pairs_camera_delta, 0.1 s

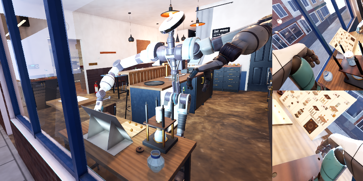R -369 279 1464, 5 98 20, -21 21 -95, 78, tips 21 5 153, 34 105 155, 9 102 155. L 348 -17 813, -20 96 18, 97 16 19, 68, tips 21 -14 153, 34 -102 155, 9 -102 154. Base. Camera 1338, -6 -97 -22

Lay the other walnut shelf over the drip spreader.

R: position x=+1 y=+1 z=-1 rotation rx=-4.5 ry=+0.0 rz=+1.3 grip=-15 thumb thumb_x=+1 thumb_y=+12 thumb_z=+0 index index_x=-1 index_y=-3 index_z=+0 middle middle_x=+0 middle_y=-4 middle_z=-1 | L: position x=-1 y=+0 z=+0 rotation rx=+0.0 ry=+0.0 rz=-0.1 grip=+1 thumb thumb_x=+0 thumb_y=+0 thumb_z=+0 index index_x=+0 index_y=+0 index_z=+0 | base forward=+0 left=+0 turn_left=+0.0
